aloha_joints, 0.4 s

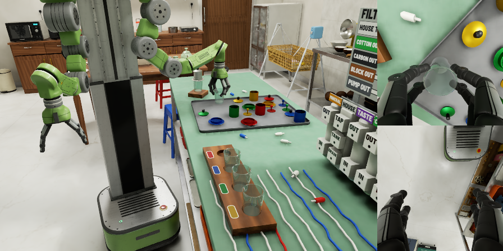R joints 18 -36 60 92 67 -157 -40, 357 -287 102, 0 0 -100, 0 100 0, 126, tips 18 -74 147, 18 74 147, -18 74 147, -18 -74 147. L joints 96 -26 62 71 128 138 -122, 45 553 68, 0 0 -100, 90 44 0, 40, tips 19 28 146, 18 -28 146, -18 -26 146, -18 28 146. Torso joints 741. Base. Camera 1391 -197 579, -84 34 -42, 39 92 -4
[1.670, -0.448, 1.078, 1.248, 2.229, 2.406, -2.134, 0.32, 0.019, 0.028, 0.146, 0.018, -0.028, 0.146, -0.018, -0.026, 0.146, -0.018, 0.028, 0.146, 0.313, -0.631, 1.040, 1.614, 1.177, -2.732, -0.707, 1.00, 0.018, -0.074, 0.147, 0.018, 0.074, 0.147, -0.018, 0.074, 0.147, -0.018, -0.074, 0.147, 0.741, 0.000, 0.000, 0.000]

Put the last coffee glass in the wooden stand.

[1.588, -0.525, 1.276, 1.210, 2.101, 2.573, -2.269, 0.20, 0.019, 0.016, 0.143, 0.018, -0.010, 0.140, -0.018, -0.011, 0.141, -0.018, 0.010, 0.140, 0.313, -0.630, 1.040, 1.613, 1.177, -2.732, -0.707, 1.00, 0.018, -0.074, 0.147, 0.018, 0.074, 0.147, -0.018, 0.074, 0.147, -0.018, -0.074, 0.147, 0.741, 0.000, 0.000, 0.000]
